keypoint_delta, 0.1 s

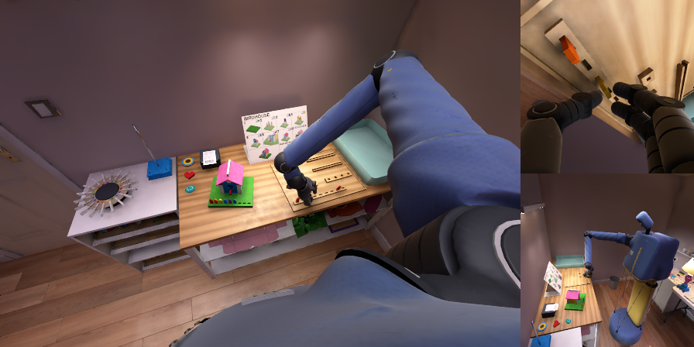R 268 847 558, 46 84 28, 22 -41 89, 13, tips 0 -19 176, 15 17 178, -15 17 178. Base. Head -22 50. Camera 911, 0 77 64, 100 0 0

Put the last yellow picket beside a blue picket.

R499500499500501502500501501t500500500i500501500m500500500 B500500500
